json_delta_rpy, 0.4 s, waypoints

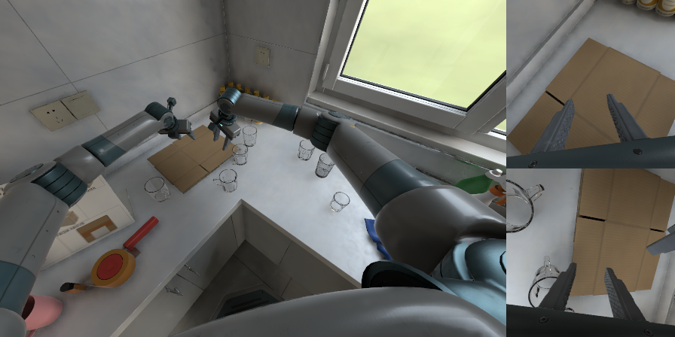R 774 -24 136, 29 22 -93, 77 53 36, 50. L 868 131 127, 54 -13 -83, -22 -97 1, 58. Base. Head -14 50. Camera 134 -18 704, 62 -16 -77, -24 -97 0

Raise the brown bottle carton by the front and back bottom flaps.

{"right": {"position": {"x": 13.5, "y": 17.6, "z": -36.6}, "rotation": {"roll": -0.1, "pitch": -0.7, "yaw": -0.1}}, "left": {"position": {"x": 4.0, "y": 0.4, "z": -6.9}, "rotation": {"roll": 0.1, "pitch": -0.4, "yaw": 0.1}}}
